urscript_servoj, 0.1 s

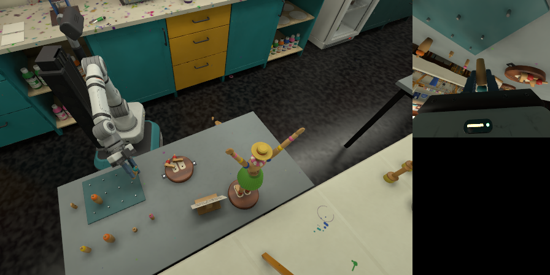R joints 77 8 96 31 33 -72, 264 -589 815, 43 -62 -66, 51 77 -39, 22. Torso joints 55. Base. Camera 525 -1020 1662, 7 57 -82, 99 -11 1
servoj([1.3381, 0.1464, 1.6711, 0.5428, 0.5756, -1.2629])
rq_move(204)
set_torso([0.055])
set_base([0.000, 0.000, 0.0000])

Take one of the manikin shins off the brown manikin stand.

servoj([1.3976, 0.1710, 1.6863, 0.6931, 0.5173, -1.1550])
rq_move(255)
